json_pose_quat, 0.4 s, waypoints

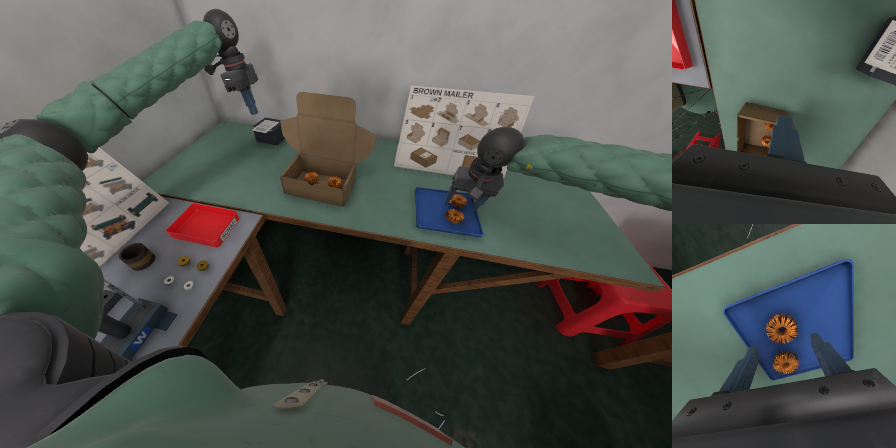R 722 -249 78, 17 -2 -98, 10 99 0, 72. L 856 468 240, -2 -18 -98, 100 -9 0, 0. Base. Camera 140 18 551, 65 15 -75, 22 -98 0
{"right": {"position": [0.722, -0.249, 0.078], "rotation": [0.087, 0.051, 0.995, -0.005], "gripper": 0.072}, "left": {"position": [0.856, 0.468, 0.240], "rotation": [0.059, 0.734, 0.673, -0.066], "gripper": 0.000}, "base": [0.000, 0.000, 0.000]}

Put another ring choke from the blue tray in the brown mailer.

{"right": {"position": [0.726, -0.243, 0.028]}}
